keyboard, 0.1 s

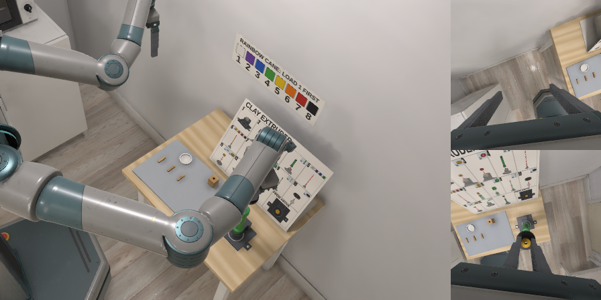R 230 1120 645, 0 100 0, 36 0 -93, 24. L -152 1123 1270, 0 100 0, 52 0 -85, 128. Base. Camera 1434, 11 81 58, 99 -13 0

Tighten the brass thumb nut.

R> f1 x8
